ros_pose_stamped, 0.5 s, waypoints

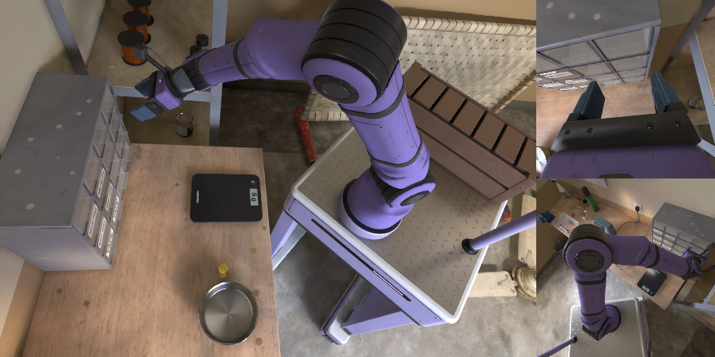R 535 -677 281, 57 -56 -60, -70 -71 -1, 74. Camera 830 -149 896, -49 -22 -84, -64 75 18
pose: {position: {x: 0.5345, y: -0.6770, z: 0.2808}, orientation: {x: 0.826, y: -0.341, z: 0.417, w: 0.166}}
gripper: {position: 0.0740}

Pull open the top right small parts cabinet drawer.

pose: {position: {x: 0.5352, y: -0.6793, z: 0.2801}, orientation: {x: 0.825, y: -0.343, z: 0.417, w: 0.168}}
